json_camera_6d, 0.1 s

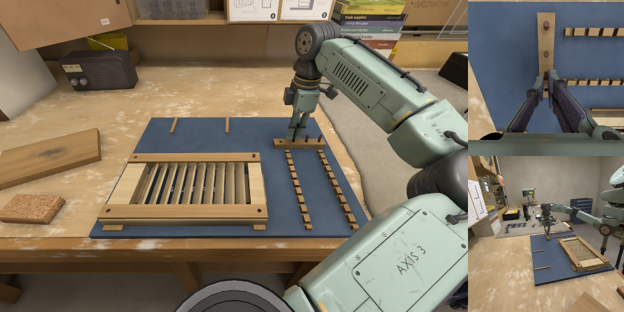R 180 -71 599, 0 72 69, 0 69 -72, 7. Base. Head 0 44. Camera 433, 0 -72 -69
{"arm": {"position": [0.180, -0.071, 0.599], "rotation": [1.000, -0.004, -0.001, 0.002, 0.694, -0.720], "gripper": 0.007}, "base": [0.000, 0.000, 0.000], "head": [0.001, 0.767]}

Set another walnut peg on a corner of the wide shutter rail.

{"arm": {"position": [0.173, -0.089, 0.581], "rotation": [1.000, -0.005, -0.001, 0.002, 0.695, -0.719], "gripper": 0.000}, "base": [0.000, 0.000, 0.000], "head": [0.002, 0.767]}
